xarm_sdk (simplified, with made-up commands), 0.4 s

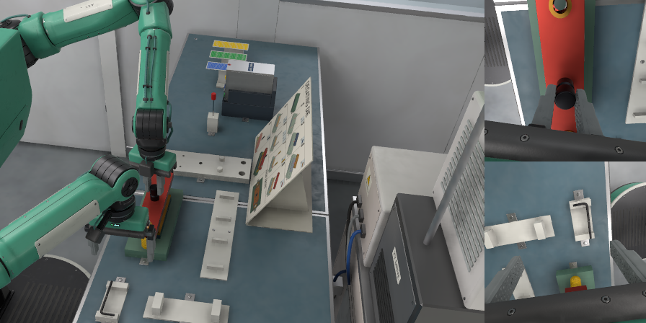R 508 -278 211, 0 -1 -100, -100 0 0, 110. L 510 3 139, 1 1 -100, 97 -23 0, 24. Base. Camera 766 -979 1070, -2 77 -63, 99 9 7
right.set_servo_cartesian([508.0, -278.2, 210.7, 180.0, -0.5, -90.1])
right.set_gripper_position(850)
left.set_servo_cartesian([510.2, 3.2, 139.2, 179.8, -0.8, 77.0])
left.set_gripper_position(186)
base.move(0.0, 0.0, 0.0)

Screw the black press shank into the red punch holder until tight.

right.set_servo_cartesian([508.3, -278.2, 210.5, 180.0, -0.6, -90.1])
left.set_servo_cartesian([510.1, 3.1, 138.1, 180.4, -0.7, 29.6])
left.set_gripper_position(0)
base.move(-0.1, 0.1, 0.0)
